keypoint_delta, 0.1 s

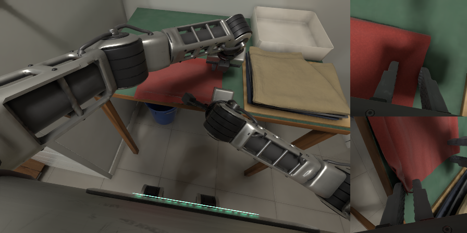R 132 405 301, 18 67 72, 16 -74 65, 13. L 168 408 467, 9 91 41, 98 0 -21, 30. Base. Head 9 58. Camera 1212, 0 85 53, 100 0 0

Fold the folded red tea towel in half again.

R499502499501497503499503497 L500500500 B500500500
